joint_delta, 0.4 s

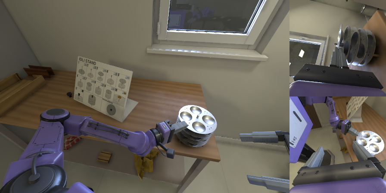R joints 139 82 59 128 129 74 -84, 364 -140 1091, -5 83 -56, 98 14 12, 94. L joints 63 58 90 135 -41 47 -7, 486 31 965, 79 -61 -5, -4 3 -100, 1. Torso joints 689. Base. Head 27 41. Camera 125 38 1412, 67 34 -66, 45 -89 0

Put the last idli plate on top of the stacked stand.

R501500500501500500501500 L483541495536469499514515
